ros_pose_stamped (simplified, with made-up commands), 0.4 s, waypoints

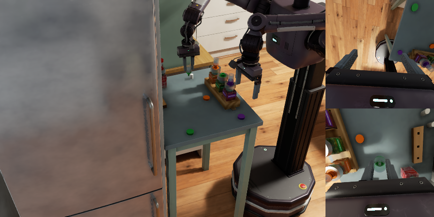R 499 -263 1045, 3 12 -99, 98 -21 0, 28. L 488 216 1195, 0 0 -100, 0 -100 0, 110. Base. Camera 1314 1222 2058, -32 -73 -60, -91 42 -3
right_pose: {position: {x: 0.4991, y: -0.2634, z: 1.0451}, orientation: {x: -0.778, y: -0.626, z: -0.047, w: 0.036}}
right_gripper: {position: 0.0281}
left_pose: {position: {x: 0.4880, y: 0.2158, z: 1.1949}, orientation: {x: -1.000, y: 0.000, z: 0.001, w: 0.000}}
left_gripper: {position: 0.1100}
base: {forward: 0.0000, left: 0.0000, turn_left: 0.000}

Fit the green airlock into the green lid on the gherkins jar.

right_pose: {position: {x: 0.3767, y: -0.2012, z: 1.0656}, orientation: {x: -0.650, y: -0.758, z: -0.035, w: 0.047}}
right_gripper: {position: 0.0000}
left_pose: {position: {x: 0.4879, y: 0.2159, z: 1.1949}, orientation: {x: -1.000, y: 0.000, z: 0.001, w: 0.000}}
base: {forward: 0.0000, left: -0.0002, turn_left: 0.000}
